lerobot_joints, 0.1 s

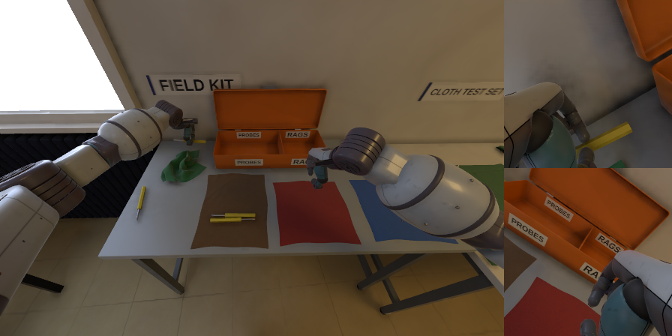R joints 60 54 -43 129 37 -87 54, 625 -216 962, 0 0 -100, 100 2 0, 10, tips 24 36 133, 26 79 135, 9 54 92. L joints 88 36 -67 61 51 -55 32, 972 319 867, -1 0 -100, -100 -7 1, 1, tips 24 -42 133, 27 -71 135, 9 -55 81. Torso joints 481. Base. Head 0 45. Camera 197 0 1447, 71 0 -71, 0 -100 0
{"right_j1.pos": 60.3, "right_j2.pos": 54.2, "right_j3.pos": -42.7, "right_j4.pos": 128.9, "right_j5.pos": 37.4, "right_j6.pos": -86.6, "right_j7.pos": 54.1, "right_grip.pos": 8, "right_thumb_x.pos": 24.2, "right_thumb_y.pos": 36.4, "right_thumb_z.pos": 132.7, "right_index_x.pos": 26.0, "right_index_y.pos": 79.4, "right_index_z.pos": 135.4, "right_middle_x.pos": 8.7, "right_middle_y.pos": 54.0, "right_middle_z.pos": 92.4, "left_j1.pos": 88.0, "left_j2.pos": 35.7, "left_j3.pos": -67.3, "left_j4.pos": 60.8, "left_j5.pos": 50.6, "left_j6.pos": -54.6, "left_j7.pos": 32.0, "left_grip.pos": 1, "left_thumb_x.pos": 24.4, "left_thumb_y.pos": -41.5, "left_thumb_z.pos": 132.7, "left_index_x.pos": 27.0, "left_index_y.pos": -71.1, "left_index_z.pos": 135.3, "left_middle_x.pos": 8.7, "left_middle_y.pos": -55.2, "left_middle_z.pos": 81.2, "t1.pos": 481.2, "forward.pos": 0.0, "left.pos": 0.0, "turn_left.pos": 0.0, "pan.pos": 0.1, "tilt.pos": 45.1}

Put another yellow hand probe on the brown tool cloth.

{"right_j1.pos": 60.3, "right_j2.pos": 54.2, "right_j3.pos": -42.7, "right_j4.pos": 129.0, "right_j5.pos": 37.3, "right_j6.pos": -86.6, "right_j7.pos": 54.2, "right_grip.pos": 8, "right_thumb_x.pos": 24.2, "right_thumb_y.pos": 36.4, "right_thumb_z.pos": 132.7, "right_index_x.pos": 25.9, "right_index_y.pos": 79.2, "right_index_z.pos": 135.3, "right_middle_x.pos": 8.7, "right_middle_y.pos": 54.1, "right_middle_z.pos": 92.6, "left_j1.pos": 88.4, "left_j2.pos": 36.5, "left_j3.pos": -66.9, "left_j4.pos": 62.4, "left_j5.pos": 50.7, "left_j6.pos": -55.8, "left_j7.pos": 32.3, "left_grip.pos": 0, "left_thumb_x.pos": 24.9, "left_thumb_y.pos": -44.5, "left_thumb_z.pos": 131.4, "left_index_x.pos": 27.4, "left_index_y.pos": -68.4, "left_index_z.pos": 134.0, "left_middle_x.pos": 8.7, "left_middle_y.pos": -54.7, "left_middle_z.pos": 81.5, "t1.pos": 481.3, "forward.pos": 0.0, "left.pos": 0.2, "turn_left.pos": 0.0, "pan.pos": 0.1, "tilt.pos": 45.0}
